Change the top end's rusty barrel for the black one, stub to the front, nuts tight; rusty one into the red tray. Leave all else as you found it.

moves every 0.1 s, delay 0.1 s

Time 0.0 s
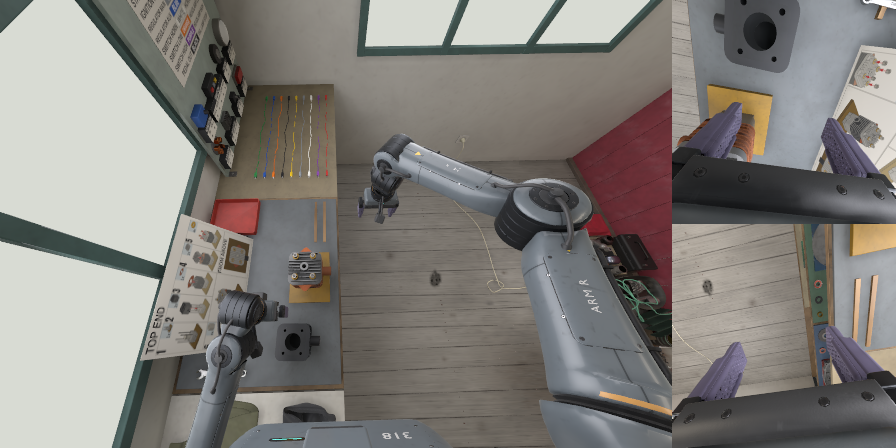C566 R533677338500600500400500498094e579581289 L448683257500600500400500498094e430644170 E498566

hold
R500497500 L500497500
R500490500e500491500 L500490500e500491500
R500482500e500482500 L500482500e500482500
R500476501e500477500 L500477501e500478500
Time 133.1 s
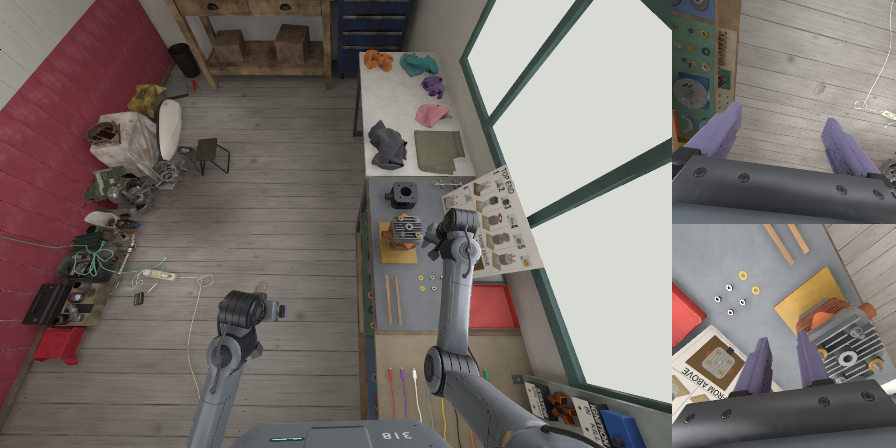C568 R583691311500600500412500547031e565649222 L450682253500600500400500497094e432644166 E498566

R491507526500503500500
R495512512
R499516504
R500516500
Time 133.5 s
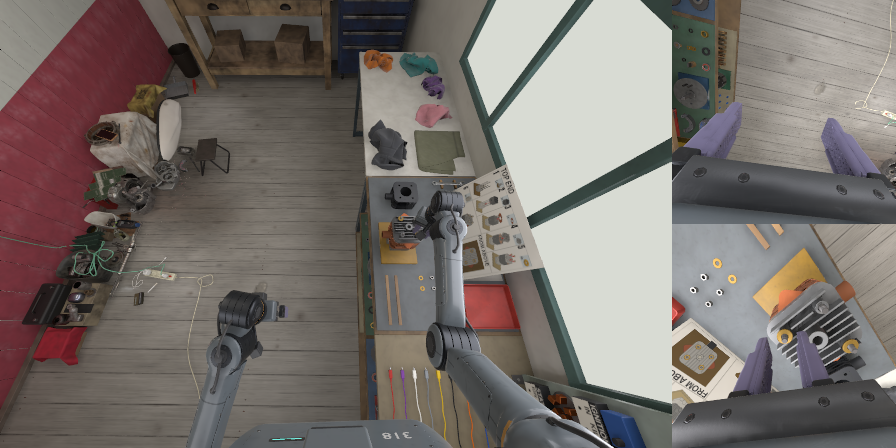C568 R578694323501600499414501551031e567646233 L450682253500600500400500497094e432644166 E498566

R500512500
R500507500
hold
hold
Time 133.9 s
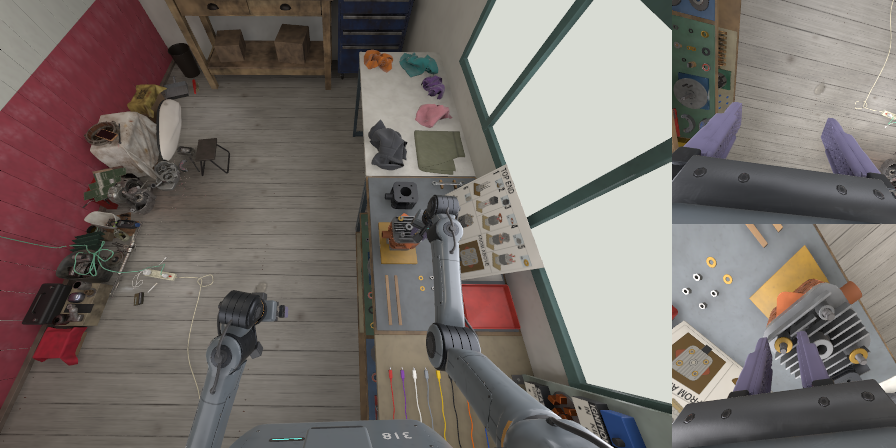C568 R578699323500600500414501551031e567646233 L450682253500600500400500497094e432644166 E498566

hold
R500500500500501500486
hold
hold
R500499501
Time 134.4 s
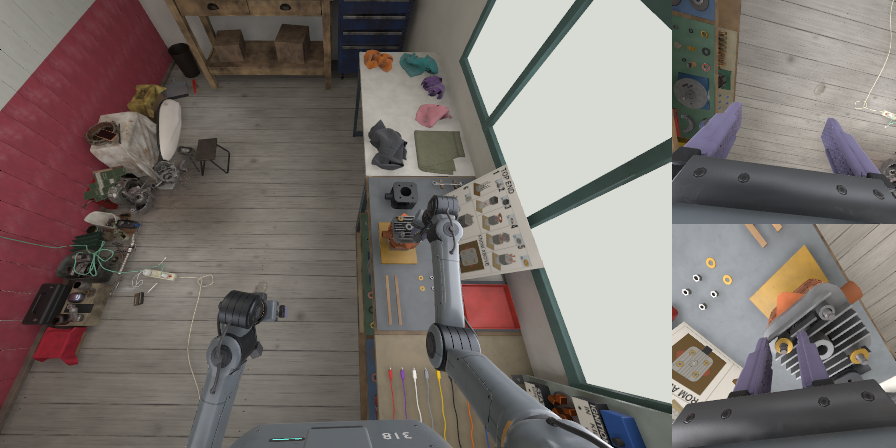C568 R578699323500600500414500551031e567646233 L450682253500600500400500497094e432644166 E498566

hold
hold
hold
hold
R500492500
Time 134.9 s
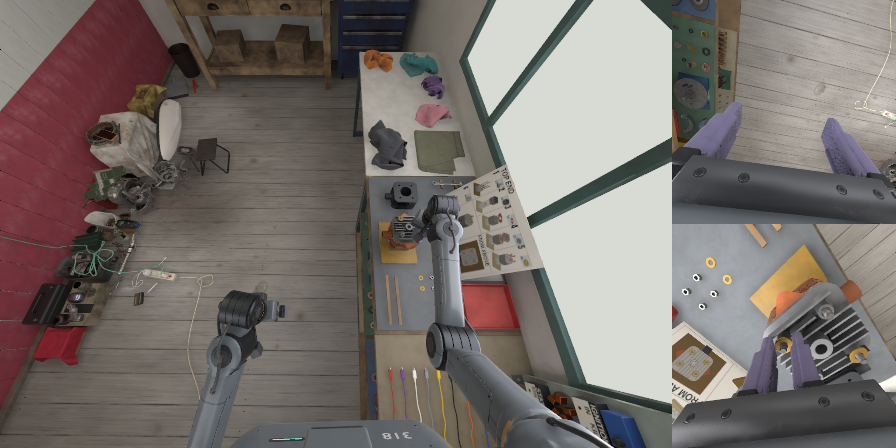C568 R578699323500600500414501551020e567646233 L450682253500600500400500497094e432644166 E498566

R500483498
R501480490500499501500
R503484479500498501500
R504492462500496500500
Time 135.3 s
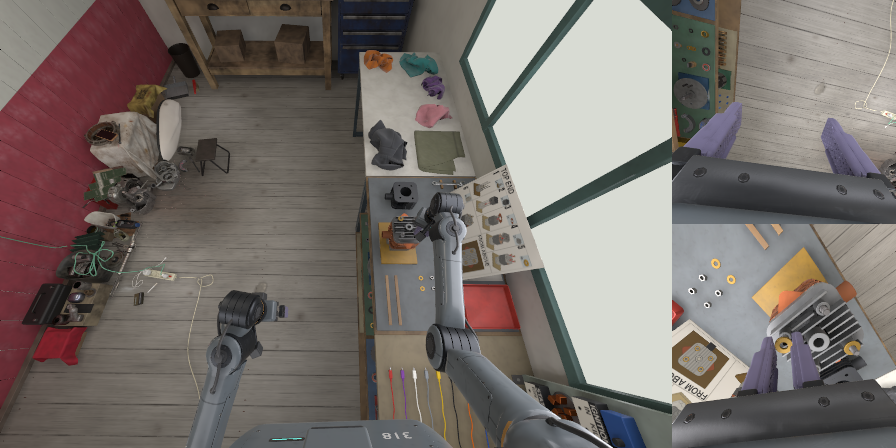C568 R579693321500600500414500551020e566647232 L450682253500600500400500497094e432644166 E498566

R505502450500495500500
R505520452500494500500
R505537462500493500500
R503551474499493500500
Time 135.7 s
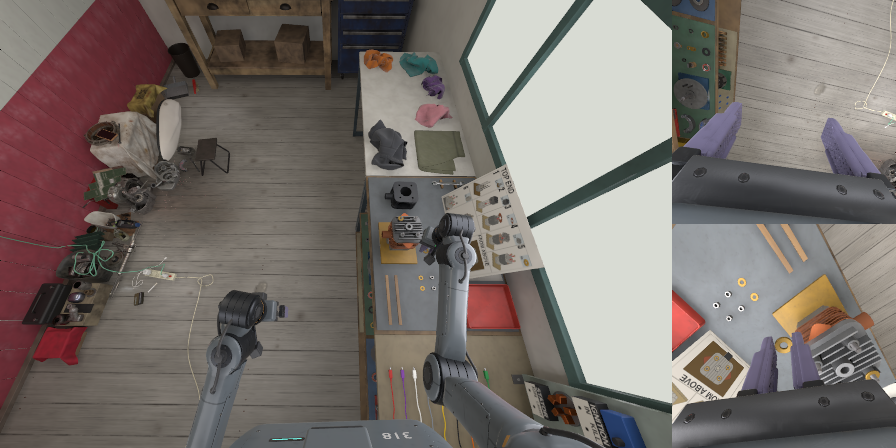C568 R581694303500600501410500544020e563651214 L450682253500600500400500497094e432644166 E498566

R501559484499494500500
R501562490500494500500
R501562492501494500500
R501559493501494500500
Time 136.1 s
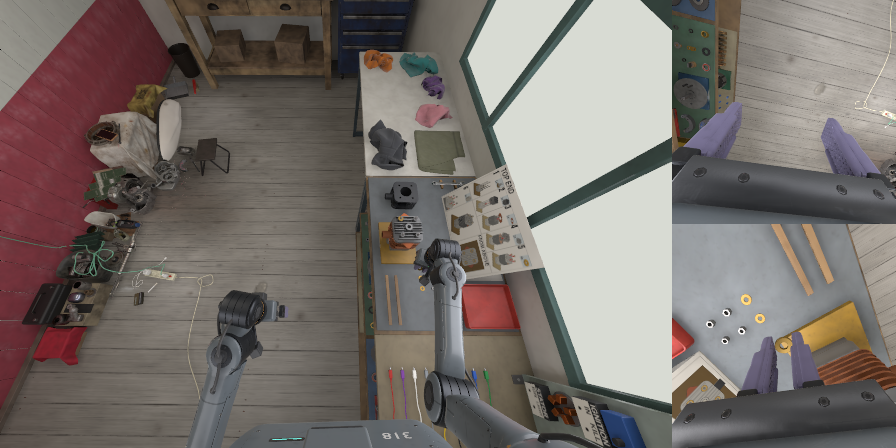C568 R582719294500600500406500535020e564651207 L450682253500600500400500497094e432644166 E498566

R501554494500495500500
R501542496500496499500
R501529497
R500519499501499500500
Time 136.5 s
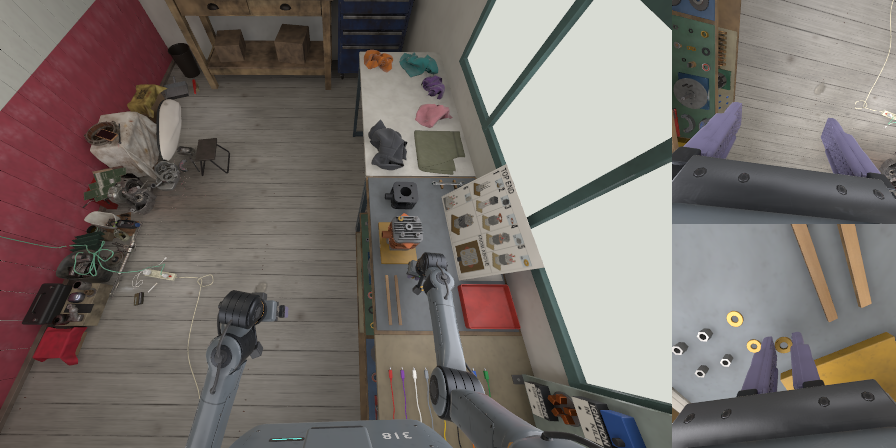C568 R582742292500600499404500528020e567651210 L450682253500600500400500497094e432644166 E498566

R500513500
R500506500
hold
hold
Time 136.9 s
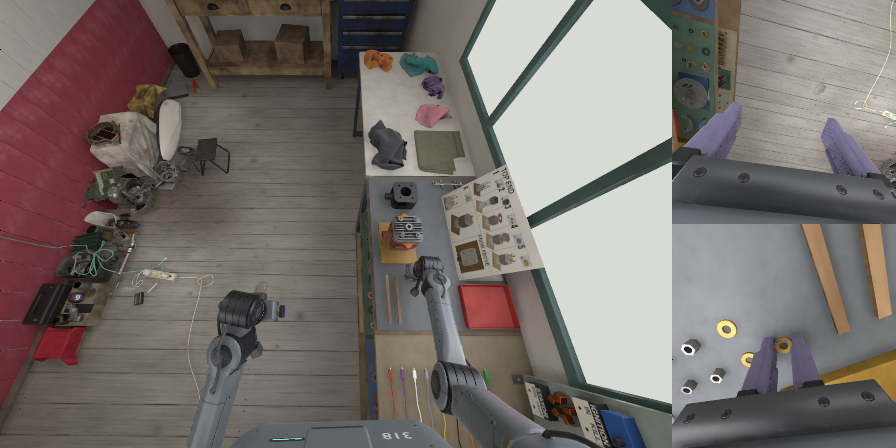C568 R582748291500600500404500527020e568651212 L450682253500600500400500497094e432644166 E498566

R500501500500500500511
hold
hold
hold
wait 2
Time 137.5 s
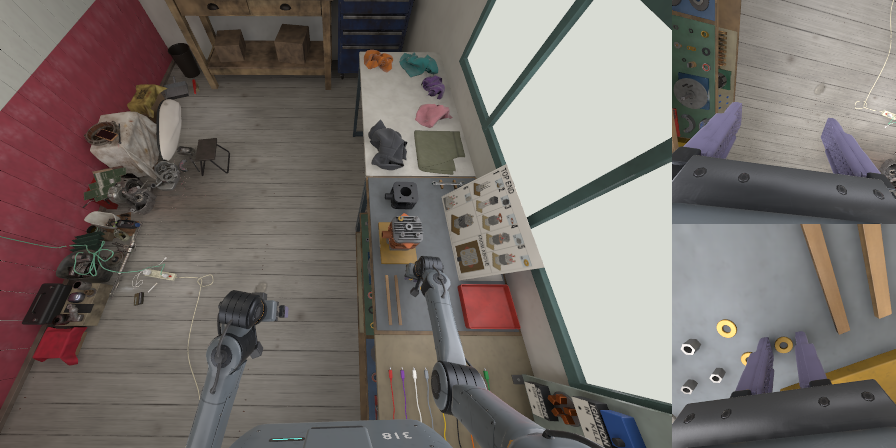C568 R582748291500600500404500527031e568651213 L450682253500600500400500497094e432644166 E498566

hold
hold
R499491500
R499480501500501500500
R499465503500503500500
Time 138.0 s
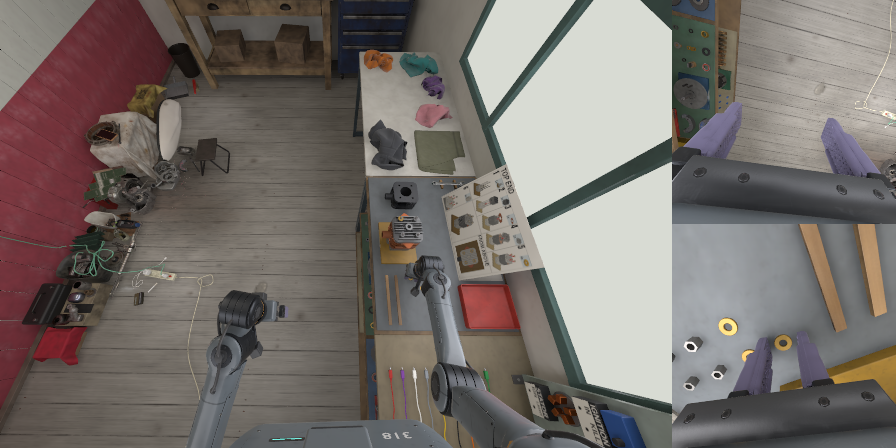C568 R582746291500600500404500527031e568651212 L450682253500600500400500497094e432644166 E498566

R498453505500504500500
R497445507500504500500
R498443507499504500500
R498442507499504500500
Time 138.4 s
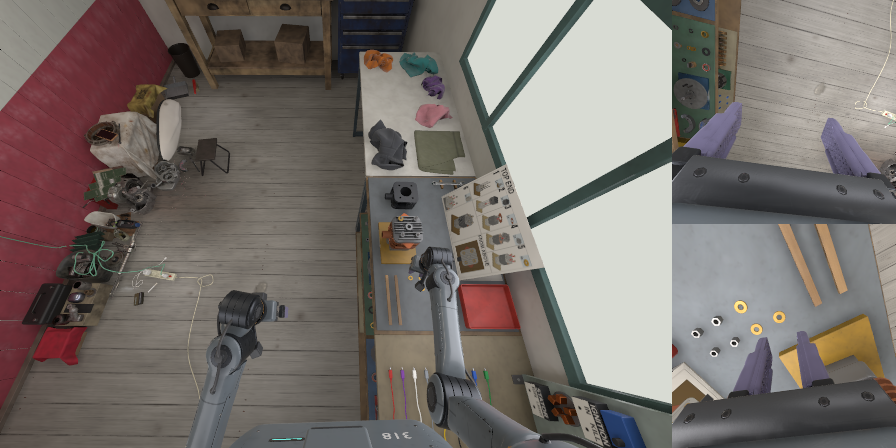C568 R581725294500600501405500533031e565651206 L450682253500600500400500497094e432644166 E498566

R497443509500504500500
R494445515500505500500
R491449524499505500500
R487461537499505500500
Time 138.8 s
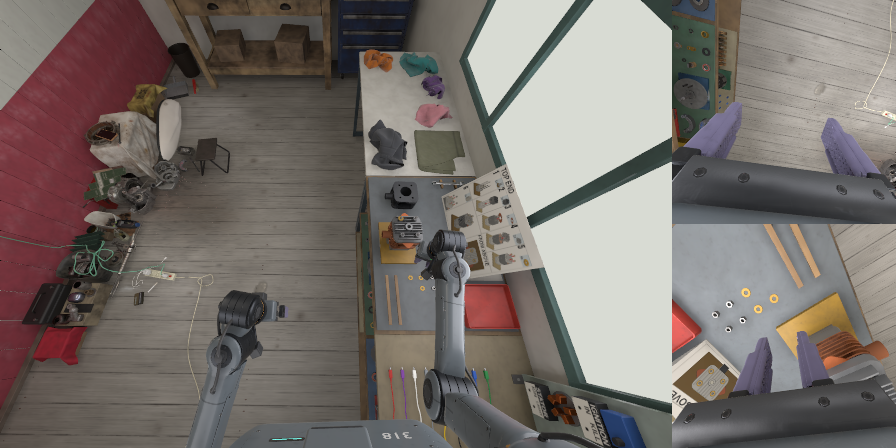C568 R579700299500600501408500539031e563651208 L450682253500600500400500497094e432644166 E498566

R483474547500505500500
R481487552500505500500
R481496553500505500500
R481500552500504501500
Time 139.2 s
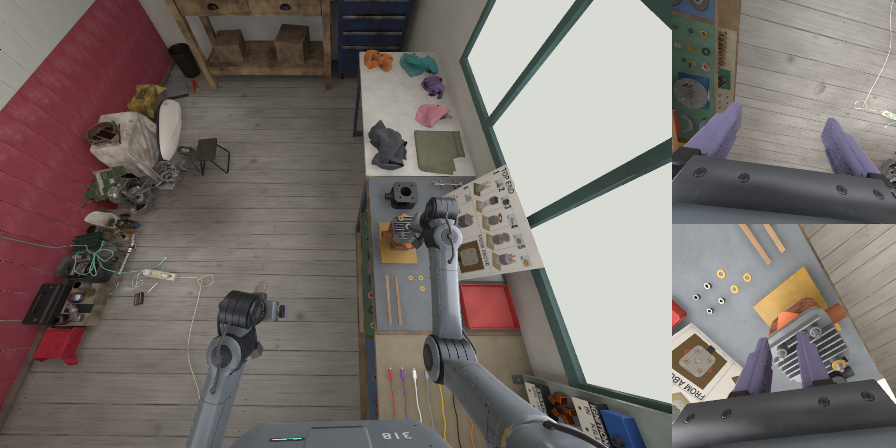C568 R572691319500600500411500546031e565648227 L450682253500600500400500497094e432644166 E498566

R481501549500503501500
R485503538501503500500
R491507525
R496513511501501500500
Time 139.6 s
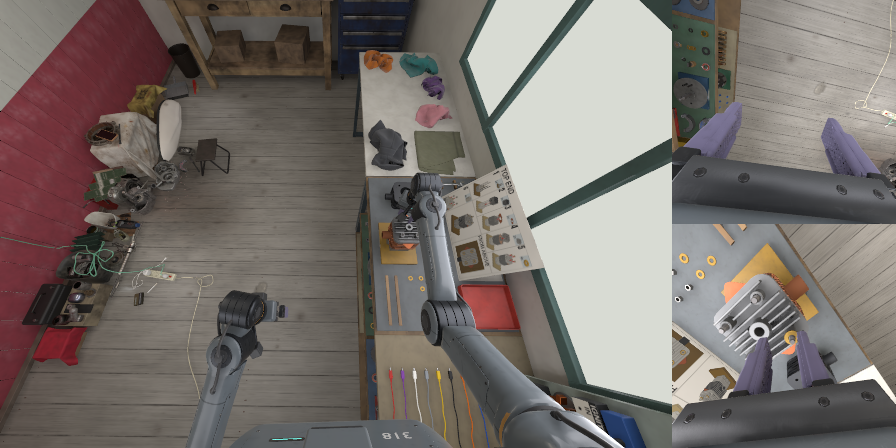C568 R565692338500600500414500550031e564640246 L450682253500600500400500497094e432644166 E498566

R498516504
R499516500
R500512499
R500507500
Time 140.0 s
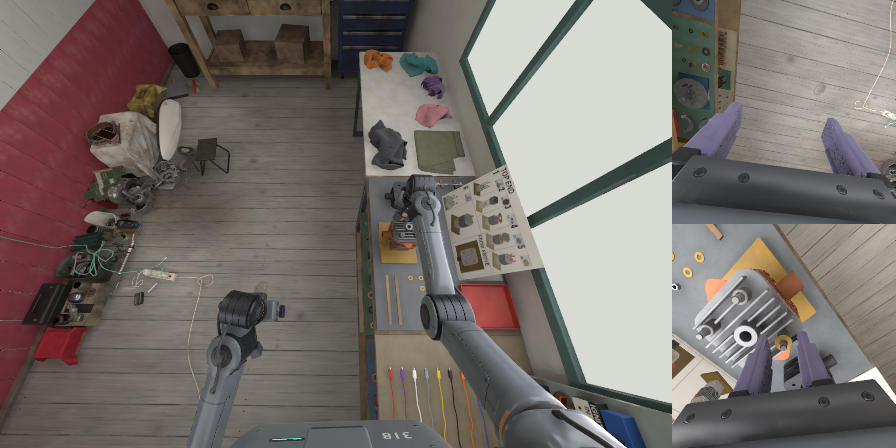C568 R564698340500600500414500551031e563638250 L450682253500600500400500497094e432644166 E498566

hold
hold
R500499500
R500500499500500500486
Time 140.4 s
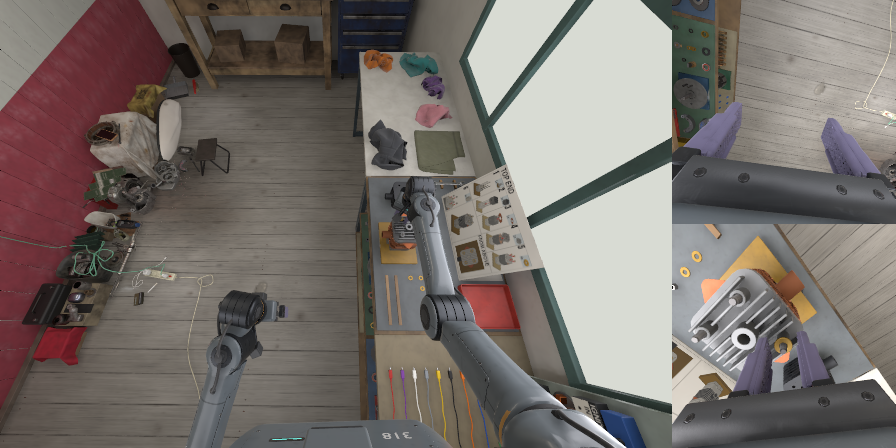C568 R564699340500600500414500551031e563638249 L450682253500600500400500497094e432644166 E498566

R501500500
R501500500499501500500
hold
R500500500500500500500
R500500500
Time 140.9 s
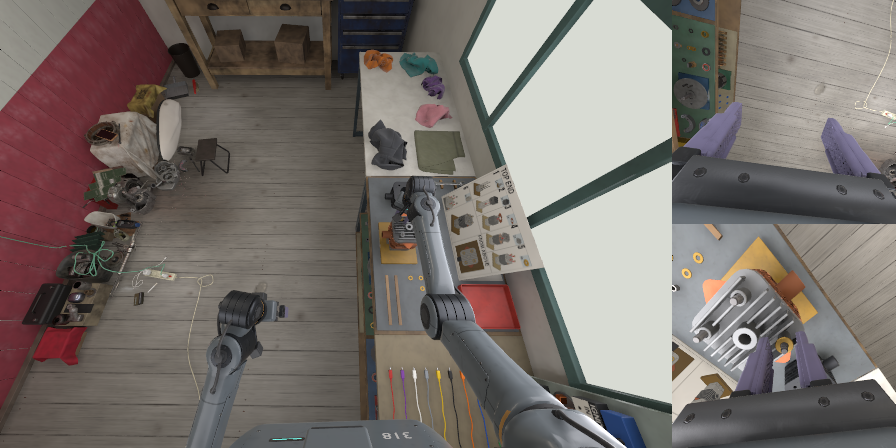C568 R564699340500600500414500552022e563638250 L450682253500600500400500497094e432644166 E498566

hold
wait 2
R500492500
R501483499
R503481492500499500500
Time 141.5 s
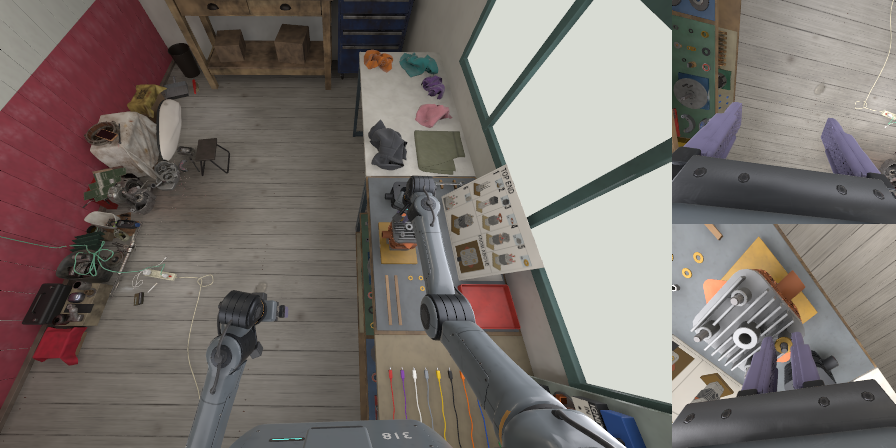C568 R564698340500600500414500551020e563638250 L450682253500600500400500497094e432644166 E498566

R505484482
R509490466500498500500
R514496452500496500500
R517500443499495500500
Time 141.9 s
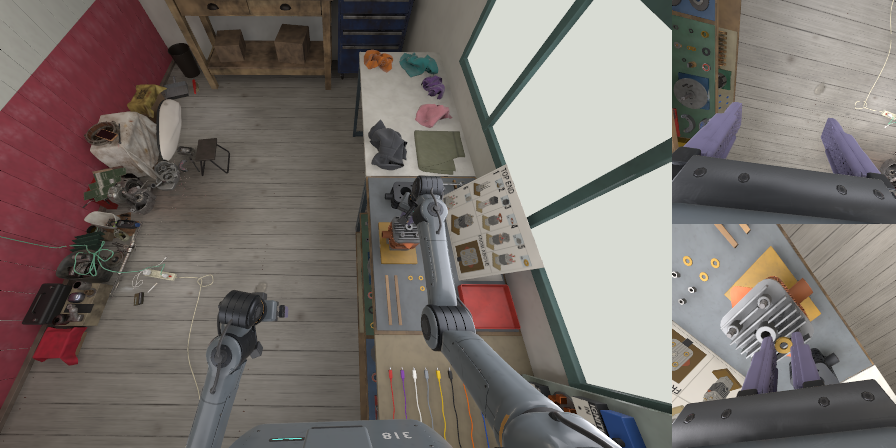C568 R567691332500600501413500550020e564643241 L450682253500600500400500497094e432644166 E498566

R517501442499495500500e496516448
R516507443499496500500
R516518445499495500500
R514531453500495500500
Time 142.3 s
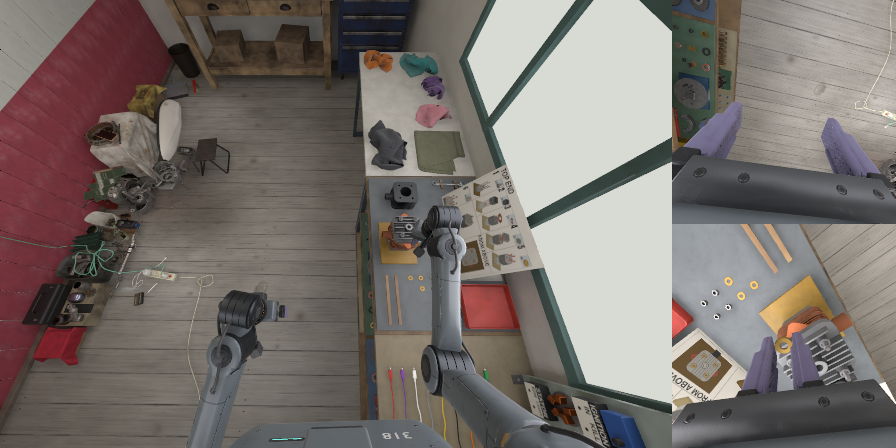C568 R574692307500600500410500544020e563650218 L450683253500600500400500497094e432644166 E498566

R511542462500495500500
R507551472499495500500
R506556480500495500500
R505558483500496500500
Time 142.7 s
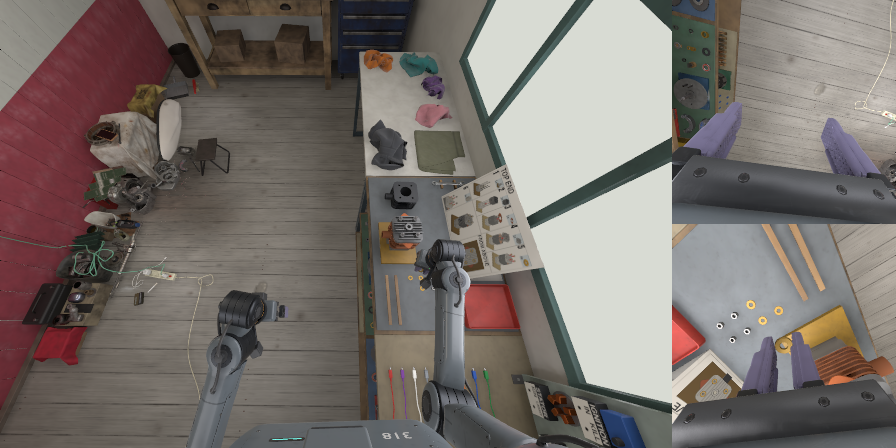C568 R579709290500600500407500536020e561652202 L450683253500600500400500497094e432644166 E498566

R504557483500496500500
R504554485500496500500
R504549487501496500500
R503537491501497500500
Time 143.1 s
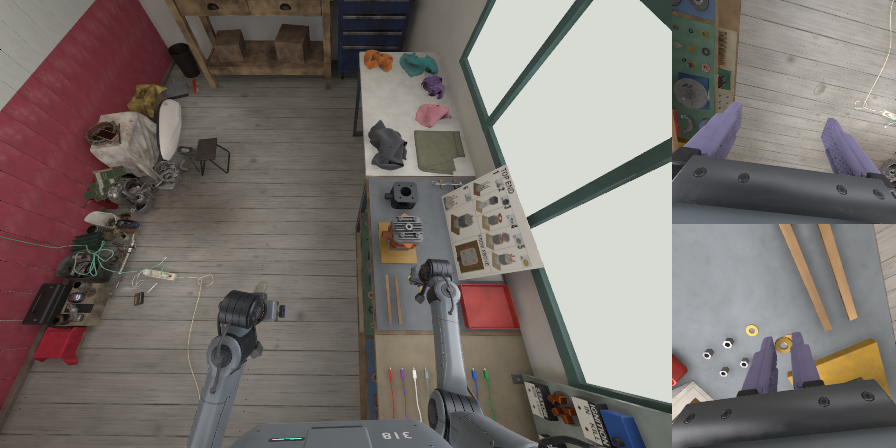C568 R581734283500600499405500530020e565651199 L450683253500600500400500497094e432644166 E498566

R502525494
R501516498
R500512499
R500507500
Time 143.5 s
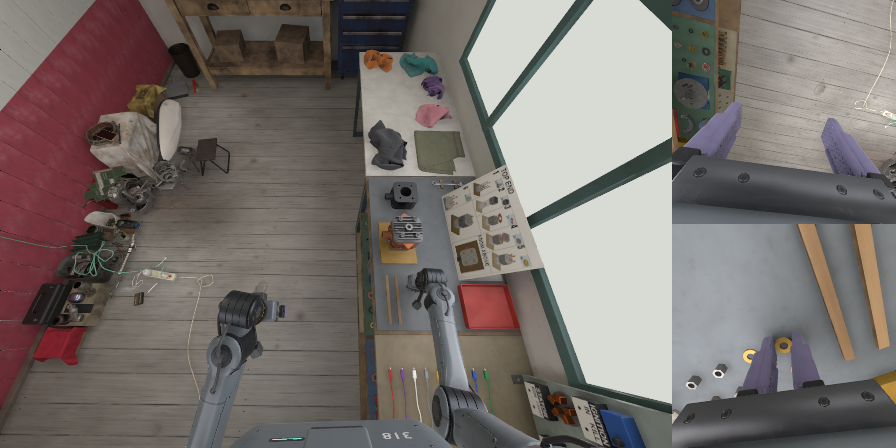C568 R582747280500600500404500528020e567651201 L450683253500600500400500497094e432644166 E498566

hold
hold
R500500500500500500511
hold
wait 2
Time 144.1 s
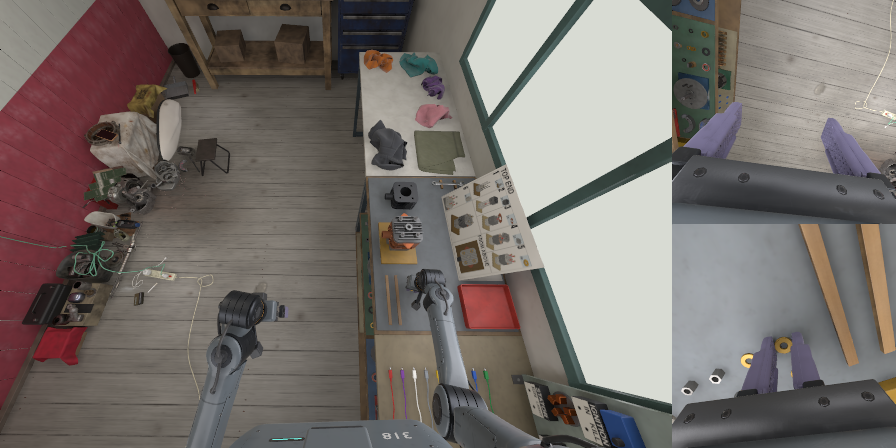C568 R582749280500600500404500528020e567651201 L450683253500600500400500497094e432644166 E498566

hold
hold
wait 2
R500489501500502500513
R499476503500504500500
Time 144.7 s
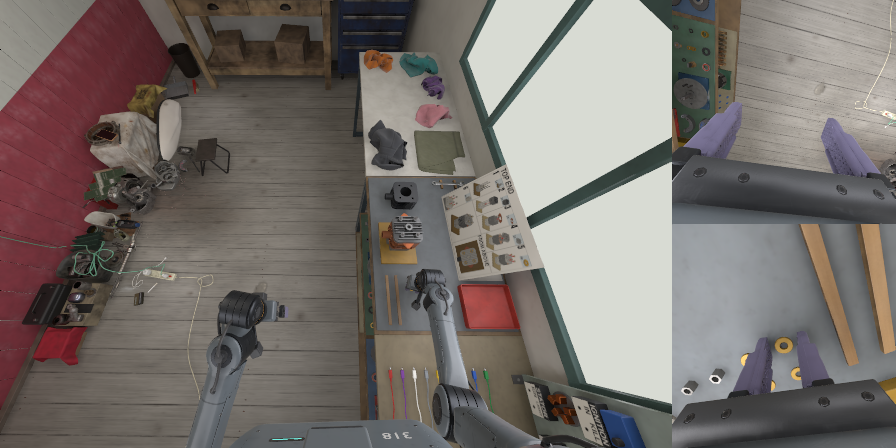C568 R582749280500600500404500528031e567651201 L450683253500600500400500497094e432644166 E498566

R498461508500507500500
R498448513500509500500
R497441516500510500500
R497440517499511500500
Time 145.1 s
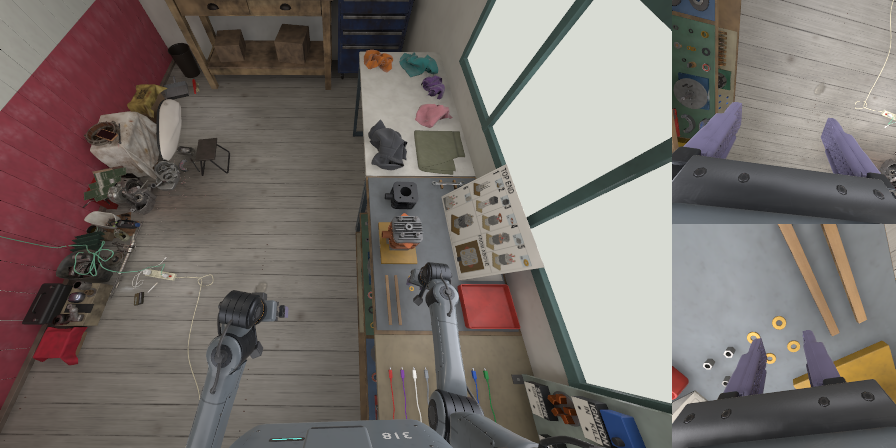C568 R581732283500600500407500537044e563651198 L450683253500600500400500497094e432644166 E498566

R496440519499511500500
R496440522500512500500
R494445529500513500500
R492453538499513500500
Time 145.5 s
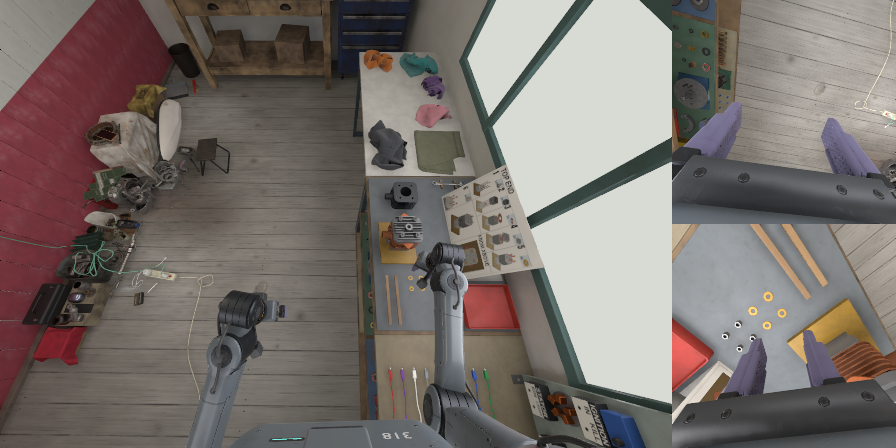C568 R579706291500600500415500552044e562652202 L450683253500600500400500497094e432644166 E498566

R490467550499513500500
R488481557500512500500
R488492559500511500500
R489499555500510500500
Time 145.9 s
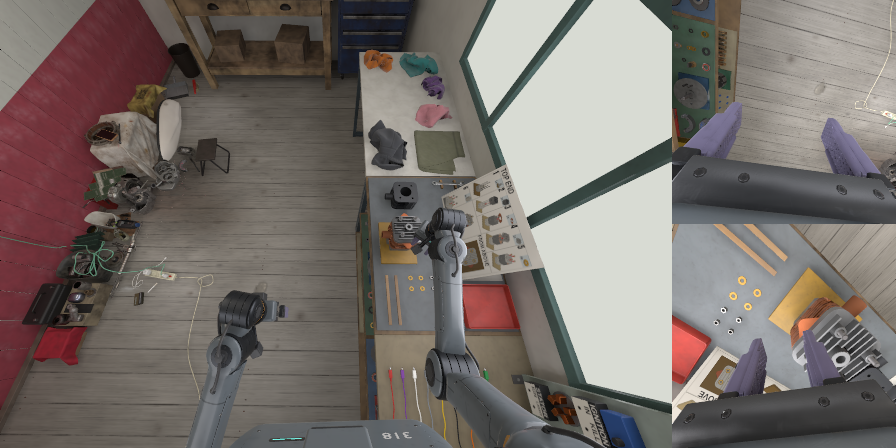C568 R575691312500600500426500568044e566649223 L450683253500600500400500497094e432644166 E498566

R492502542501508500500
R494503527501505500500
R497508513500503500500
R499510504500502500500
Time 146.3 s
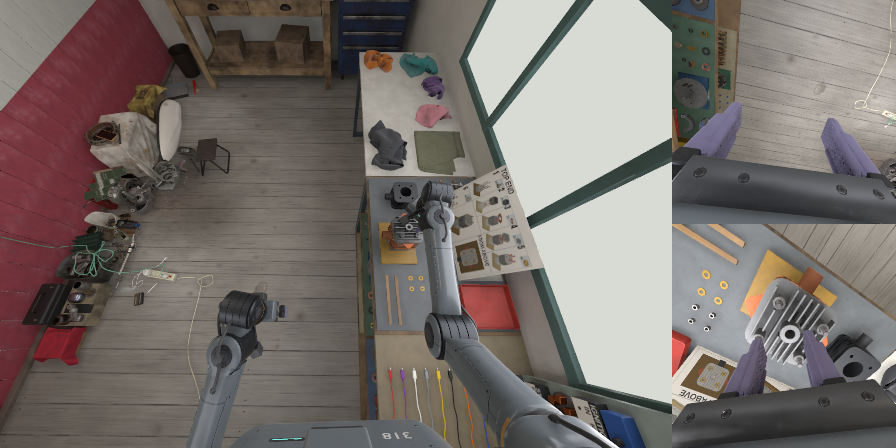C568 R572691330500600499435500576044e566643240 L450683253500600500400500497094e432644166 E498566

R500507500501502500500
R500503499
hold
hold
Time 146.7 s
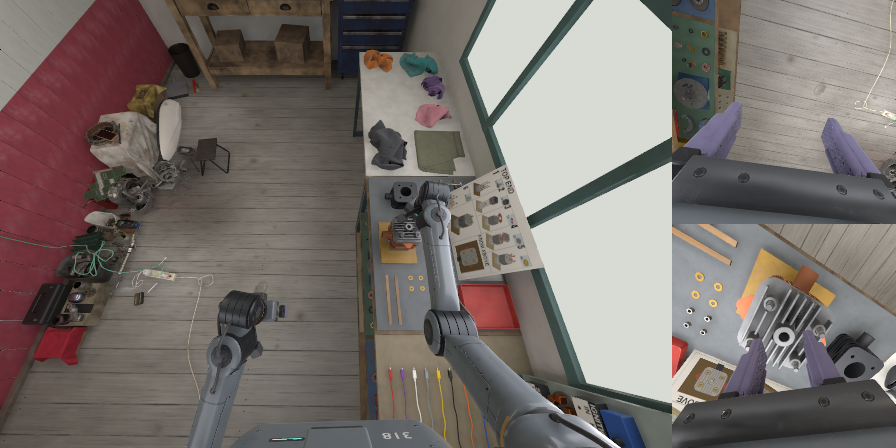C568 R571694331500600500437500578044e565643241 L450683253500600500400500497094e432644166 E498566

R500508500500499500500
R500515501500498500500
R500515500
R500511500
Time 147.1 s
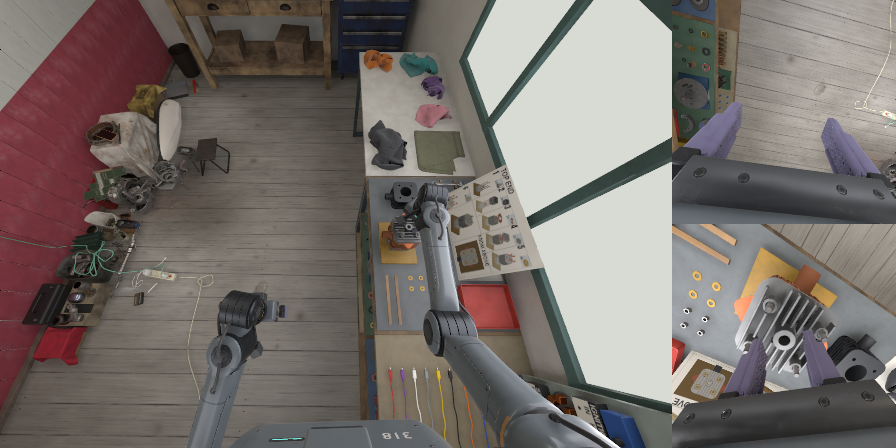C568 R571698331500600500436500577044e565643241 L450683253500600500400500497094e432644166 E498566

R500507500
hold
hold
R500501500500500500460
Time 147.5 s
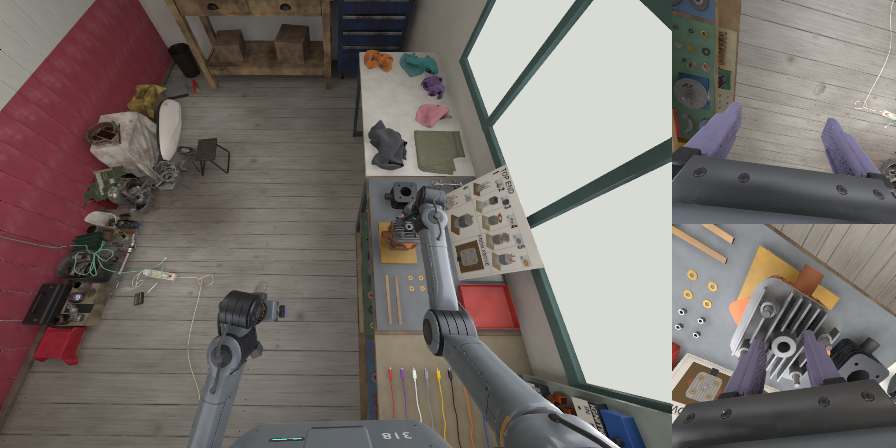C568 R571701332500600500436500577044e565643241 L450683253500600500400500497094e432644166 E498566

R500501499500500500460
R500501499500500500460
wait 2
R499501500500500500464
hold
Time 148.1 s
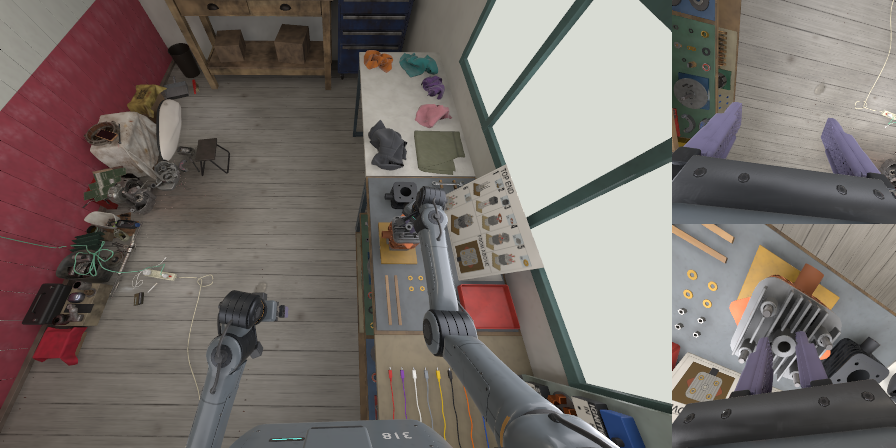C568 R571701331500600500436500577028e565643241 L450683253500600500400500497094e432644166 E498566

hold
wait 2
R499492500
R499482500
R500473501
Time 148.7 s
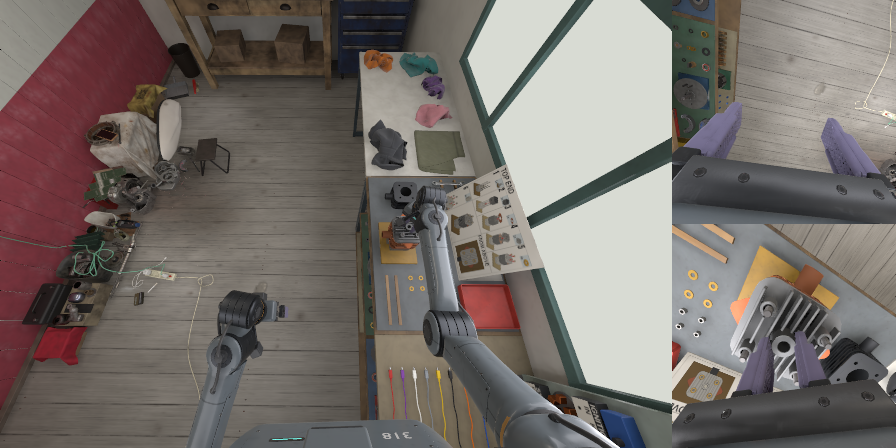C568 R571699331500600500436500577028e565643241 L450683253500600500400500497094e432644166 E498566

R500469500
R501467499
R503469495
R509479483
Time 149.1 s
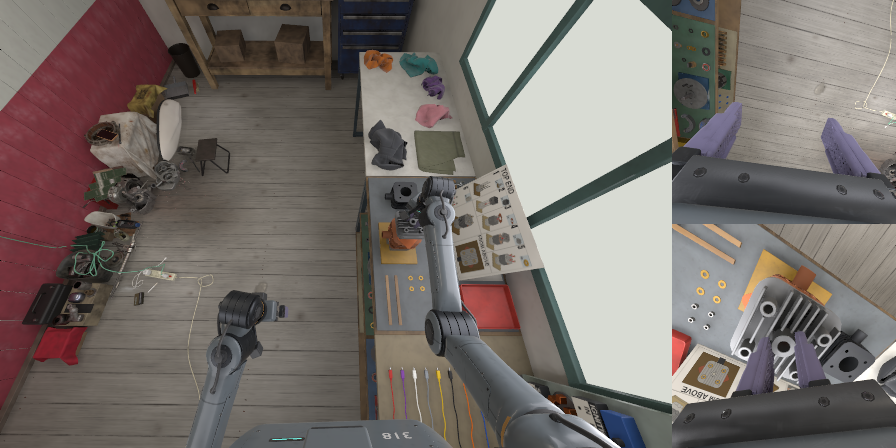C568 R571686331500600500436500577027e566643241 L450683253500600500400500497094e432644166 E498566

R516488470
R521495457
R525497451
R527498448e498512456
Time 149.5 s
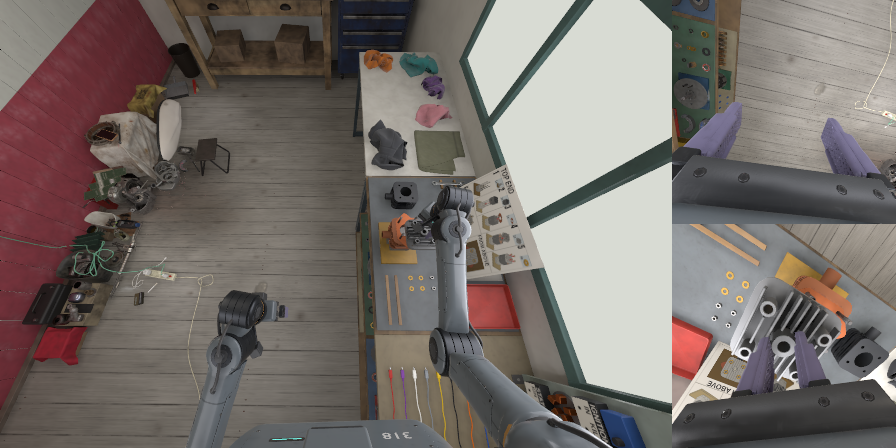C568 R579682316500600500436500577027e568647231 L450683253500600500400500497094e432644166 E498566

R527500447499499500500e495510456
R525506447
R525514450500498500500
R523525454500496500500
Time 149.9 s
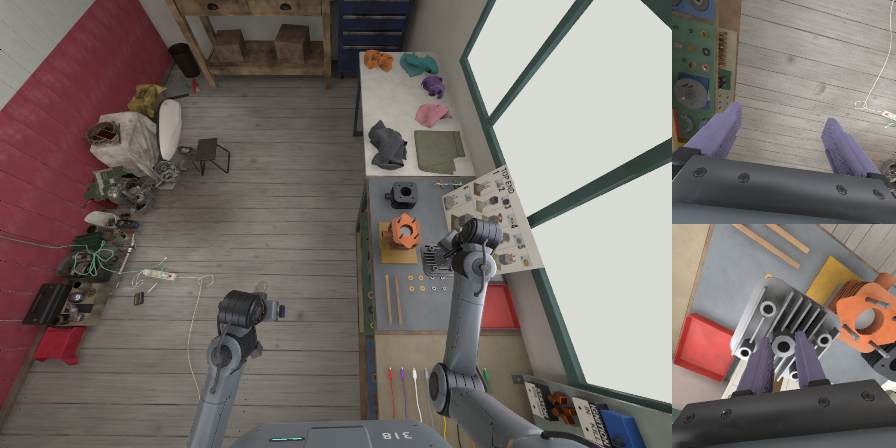C568 R590683293500600500435500576027e567651211 L450682253500600500400500497094e432644166 E498566

R521535459499495500500
R518543465499494500500
R515548470500493500500
R513550473500492500500
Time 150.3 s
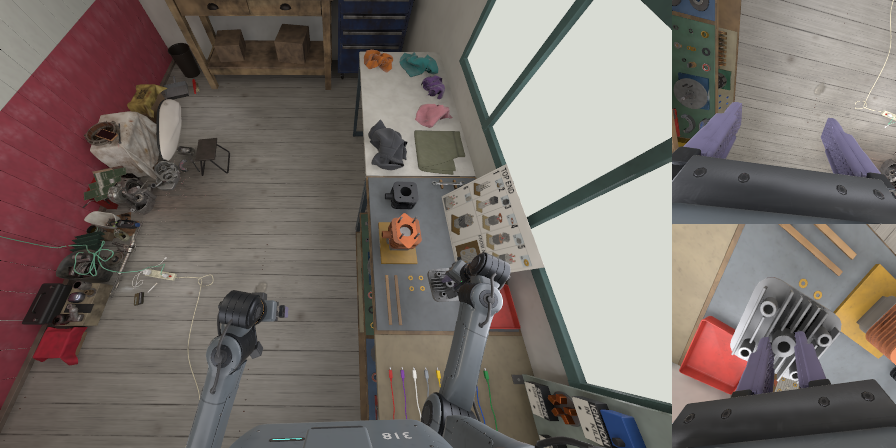C568 R599700276500600500429500570027e560651196 L450682253500600500400500497094e432644166 E498566

R513550474500492500500
R513550474500492500500
R512549475500493500500
R510543478500494500500
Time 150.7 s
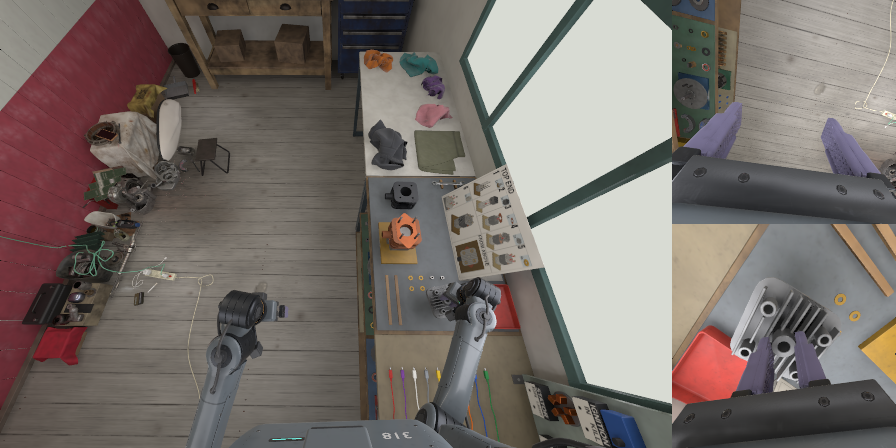C568 R605723264500600500421500561027e554650191 L450682253500600500400500497094e432644166 E498566

R508535483500495500500
R505526490500497500500
R503517495500498500500
R502512499
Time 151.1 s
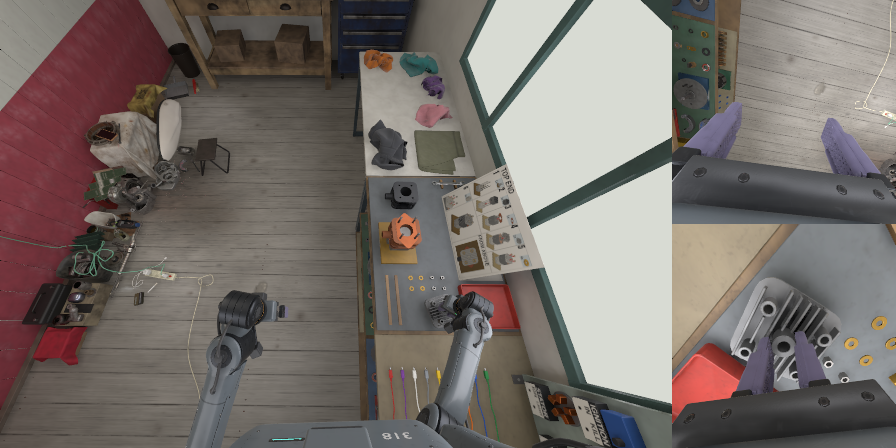C568 R608737257499600500417500556027e555650191 L450682253500600500400500497094e432644166 E498566

R501509500
R500504500
hold
hold
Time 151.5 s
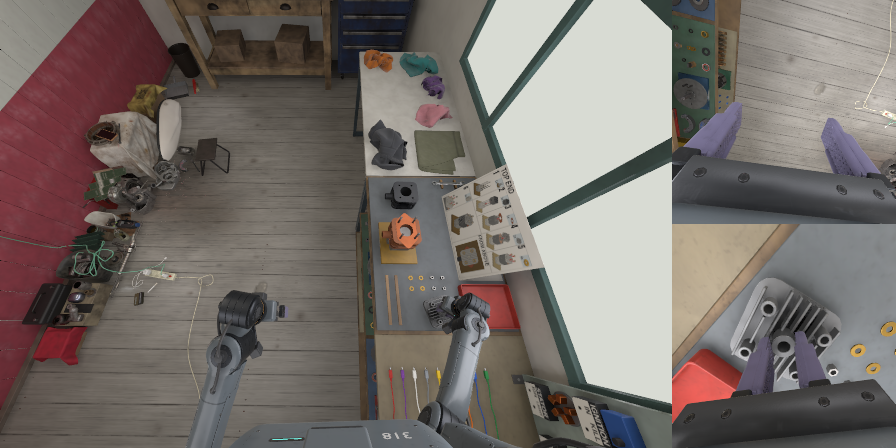C568 R608741257500600500417500555028e556651192 L450682253500600500400500497094e432644166 E498566

R501501500500500500517
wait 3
R500501500
hold
hold
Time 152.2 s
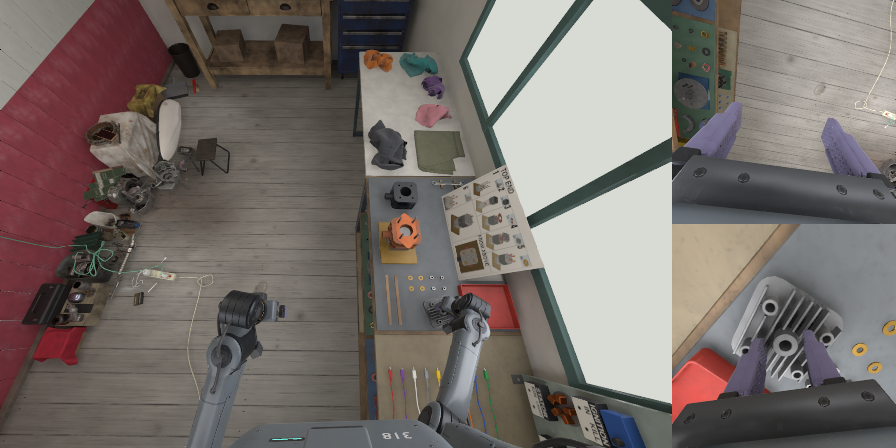C568 R608741257500600500417500555044e556651192 L450683253500600500400500497094e432644166 E498566

hold
R498492501500501500468
R497481504
R494468513500502500500
R490459523500502500500
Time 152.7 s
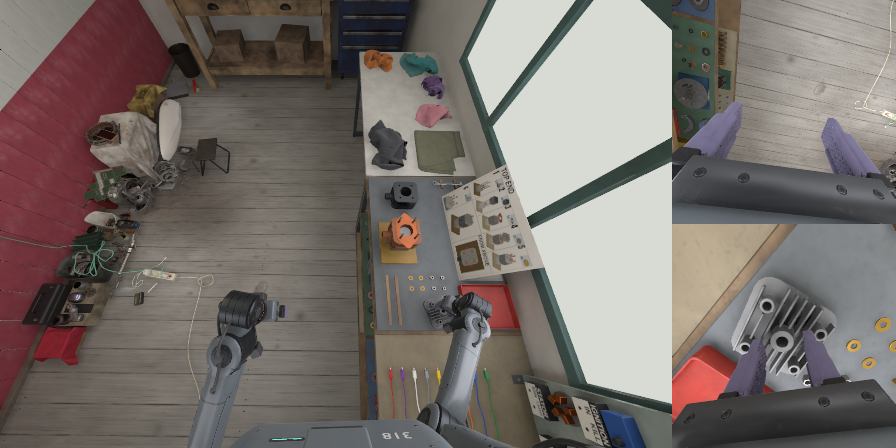C568 R607737258500600500417500556045e555650191 L450682253500600500400500497094e432644166 E498566

R486455529500503500500
R485454531500503500500
R485454532500503500500
R484454533499503500500
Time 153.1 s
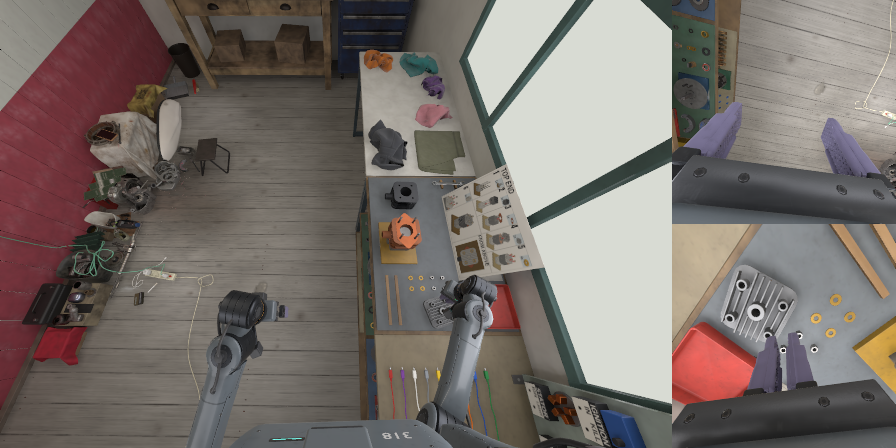C568 R602718269500600500420500560012e556651192 L450682253500600500400500497094e432644166 E498566

R483455534499503501500
R482458536500503501500
R480465541500504500500
R478473545500504500500
